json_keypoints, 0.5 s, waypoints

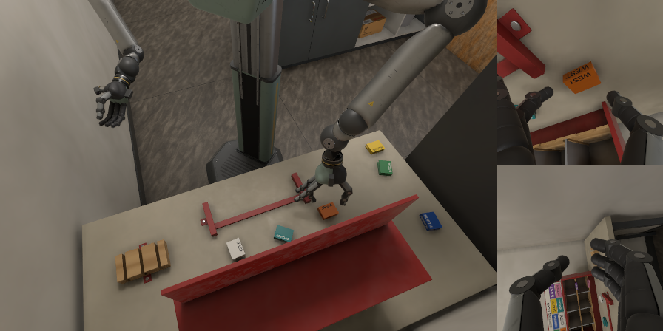R 500 -252 176, 93 33 -18, -16 -7 -98, 30, tips 0 -24 144, 23 23 146, 0 23 147, -23 23 147. L 325 540 60, 29 26 -92, -35 93 16, 74, tips 0 47 145, 23 -101 131, 0 -45 147, -23 -100 131. Base. Camera 764 523 858, -44 -30 -85, -52 85 -2
{"right": {"points": [388.6, -291.7, 197.0, 503.8, -250.0, 200.2, 495.7, -253.3, 151.4], "thumb": [0.0, -24.3, 144.4], "index": [23.0, 22.8, 146.3], "middle": [0.0, 23.0, 146.6], "ring": [-23.0, 22.8, 146.5]}, "left": {"points": [290.5, 508.0, 170.5, 309.0, 583.2, 67.5, 341.5, 496.3, 52.7], "thumb": [0.0, 46.8, 145.1], "index": [23.0, -100.6, 131.0], "middle": [0.0, -44.9, 146.8], "ring": [-23.0, -100.4, 131.2]}, "base": [0.0, 0.0, 0.000]}

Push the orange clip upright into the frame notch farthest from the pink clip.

{"right": {"points": [388.7, -292.0, 196.8, 503.9, -250.3, 200.3, 495.7, -253.6, 151.0], "thumb": [0.0, -24.6, 144.6], "index": [23.0, 23.1, 146.4], "middle": [0.0, 23.7, 146.8], "ring": [-23.0, 22.5, 146.4]}, "left": {"points": [274.5, 474.5, 160.8, 281.4, 559.5, 64.1, 355.6, 501.6, 64.3], "thumb": [0.0, 47.9, 145.0], "index": [23.0, -103.7, 127.9], "middle": [0.0, -44.6, 146.7], "ring": [-23.0, -103.2, 128.5]}}
